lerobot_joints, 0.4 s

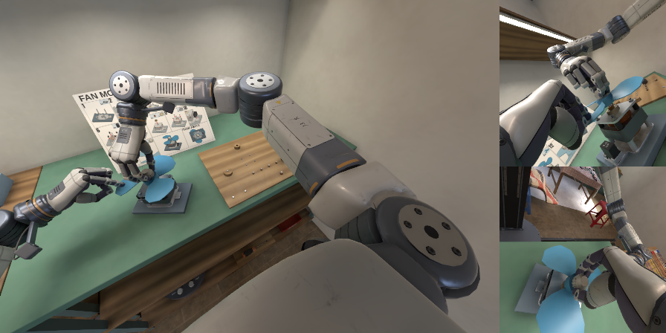R joints 96 14 -95 61 134 -87 -85, 553 3 144, 0 0 -100, -66 75 0, 22, tips 15 28 124, 24 65 125, 7 67 125, -10 40 63, -21 40 57. L joints 45 41 -45 85 143 -51 -82, 581 80 125, 15 -81 -57, -11 56 -82, 0, tips 21 -44 81, 20 -42 122, 6 -44 75, -10 -40 66, -22 -39 60. Torso joints 601. Base. Camera 114 -48 513, 55 -40 -73, -59 -81 0
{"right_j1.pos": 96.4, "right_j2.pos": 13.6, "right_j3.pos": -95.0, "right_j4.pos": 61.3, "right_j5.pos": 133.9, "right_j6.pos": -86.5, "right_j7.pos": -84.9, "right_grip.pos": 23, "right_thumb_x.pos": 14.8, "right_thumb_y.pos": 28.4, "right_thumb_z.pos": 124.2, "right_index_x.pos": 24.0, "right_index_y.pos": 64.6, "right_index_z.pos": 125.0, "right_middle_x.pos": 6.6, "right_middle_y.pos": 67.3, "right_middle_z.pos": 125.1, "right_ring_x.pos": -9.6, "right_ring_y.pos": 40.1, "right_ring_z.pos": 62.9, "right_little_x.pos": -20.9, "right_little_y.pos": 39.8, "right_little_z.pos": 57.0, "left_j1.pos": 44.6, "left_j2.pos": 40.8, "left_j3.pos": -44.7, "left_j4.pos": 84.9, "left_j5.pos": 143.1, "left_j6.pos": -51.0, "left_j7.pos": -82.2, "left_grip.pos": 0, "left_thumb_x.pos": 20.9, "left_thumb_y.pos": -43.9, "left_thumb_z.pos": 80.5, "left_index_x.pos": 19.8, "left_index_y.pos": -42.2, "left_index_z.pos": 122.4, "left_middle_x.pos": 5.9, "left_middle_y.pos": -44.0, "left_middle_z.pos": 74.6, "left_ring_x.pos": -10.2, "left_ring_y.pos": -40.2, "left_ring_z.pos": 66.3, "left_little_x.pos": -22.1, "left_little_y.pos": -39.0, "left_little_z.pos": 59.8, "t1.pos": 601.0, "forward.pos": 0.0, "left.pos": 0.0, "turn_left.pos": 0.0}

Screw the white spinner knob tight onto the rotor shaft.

{"right_j1.pos": 106.8, "right_j2.pos": 26.6, "right_j3.pos": -107.6, "right_j4.pos": 88.9, "right_j5.pos": 122.5, "right_j6.pos": -46.9, "right_j7.pos": -28.2, "right_grip.pos": 7, "right_thumb_x.pos": 16.7, "right_thumb_y.pos": 47.1, "right_thumb_z.pos": 118.8, "right_index_x.pos": 22.1, "right_index_y.pos": 55.2, "right_index_z.pos": 122.2, "right_middle_x.pos": 5.5, "right_middle_y.pos": 57.8, "right_middle_z.pos": 121.7, "right_ring_x.pos": -9.6, "right_ring_y.pos": 40.1, "right_ring_z.pos": 59.3, "right_little_x.pos": -20.9, "right_little_y.pos": 39.7, "right_little_z.pos": 55.0, "left_j1.pos": 44.8, "left_j2.pos": 40.7, "left_j3.pos": -44.7, "left_j4.pos": 84.5, "left_j5.pos": 143.1, "left_j6.pos": -51.2, "left_j7.pos": -82.2, "left_grip.pos": 0, "left_thumb_x.pos": 20.9, "left_thumb_y.pos": -44.4, "left_thumb_z.pos": 80.9, "left_index_x.pos": 20.1, "left_index_y.pos": -33.7, "left_index_z.pos": 118.1, "left_middle_x.pos": 5.7, "left_middle_y.pos": -43.9, "left_middle_z.pos": 75.2, "left_ring_x.pos": -10.4, "left_ring_y.pos": -39.7, "left_ring_z.pos": 66.8, "left_little_x.pos": -22.0, "left_little_y.pos": -38.6, "left_little_z.pos": 60.0, "t1.pos": 598.7, "forward.pos": 0.0, "left.pos": 0.0, "turn_left.pos": 0.0}
